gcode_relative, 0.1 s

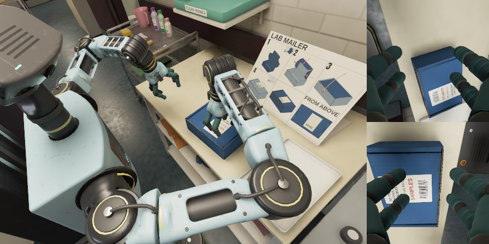R 443 -80 165, 1 1 -100, -100 -6 -1, 50, tips 19 -33 131, 19 33 131, -19 32 132, -19 -33 131. L 400 191 201, 34 2 -94, 93 -12 34, 59, tips 19 38 131, 19 -38 131, -19 -38 131, -19 38 131. Base. Camera 162 -411 673, 27 63 -73, 81 -56 -17

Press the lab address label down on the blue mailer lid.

T1 G91 G1 X-1.5 Y-19.7 Z8.3 A0.0 B0.0 C0.0 S52.4
T1 M100 (index) 0.0 -1.1 0.1
T2 G91 G1 X0.0 Y-0.4 Z0.1 A0.0 B0.0 C0.0 S59.9
